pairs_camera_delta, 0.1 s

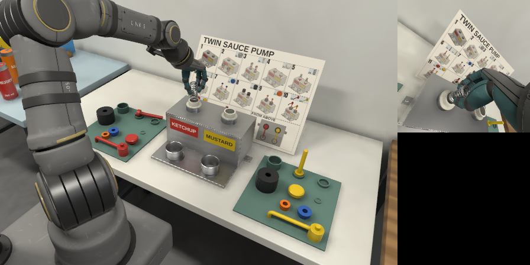R -15 -128 888, -2 79 61, 76 -38 53, 16, tips 13 25 104, 20 54 105, 5 53 105. Base. Camera 616, 2 -80 -60

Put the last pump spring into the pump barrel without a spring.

position x=+0 y=+3 z=+2 grip=-15 thumb thumb_x=+1 thumb_y=+15 thumb_z=-4 index index_x=-1 index_y=-8 index_z=-2 middle middle_x=+0 middle_y=-8 middle_z=-3 | base forward=+0 left=+0 turn_left=+0.0
